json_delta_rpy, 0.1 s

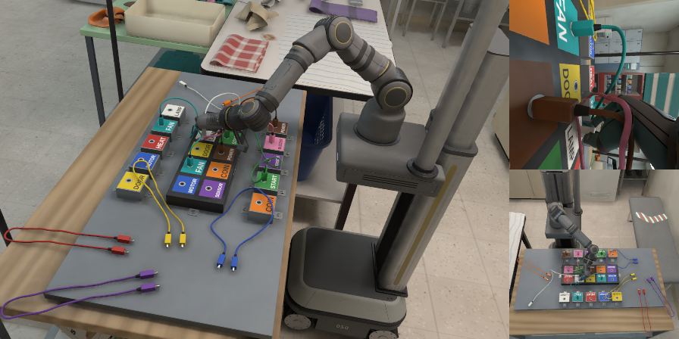R 581 186 73, 27 -63 -72, 96 21 17, 0, tips 9 30 104, 13 48 107, 6 38 53. Base. Camera 345 1189 780, 6 -77 -63, -98 -15 9

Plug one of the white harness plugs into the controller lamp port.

{"arm": {"grip": 0.00, "thumb": {"thumb_x": -1.5, "thumb_y": -7.1, "thumb_z": 5.2}, "index": {"index_x": -2.8, "index_y": 9.1, "index_z": 7.7}, "middle": {"middle_x": 0.0, "middle_y": -0.1, "middle_z": 1.5}}}
